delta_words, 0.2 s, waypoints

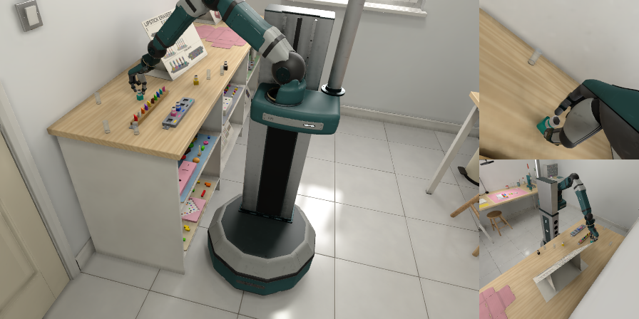R -408 681 1333, 0 100 0, -89 1 45, 16, tips 15 25 124, 16 69 126, 6 43 74. Base. Camera 1526, 4 62 79, 100 -6 0

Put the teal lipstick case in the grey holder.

R right 0 tipaway 0 close 8t500505500i500494500m500500500
